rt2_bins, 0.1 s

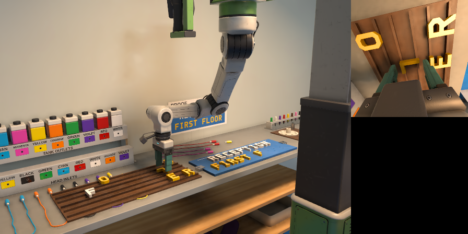R 521 236 898, 0 0 -100, -100 -3 0, 64. Base. Camera -555 872 1406, 81 -53 -23, -55 -83 -2

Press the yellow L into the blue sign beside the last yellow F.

0 128 128 125 128 128 128 82 128 128 128
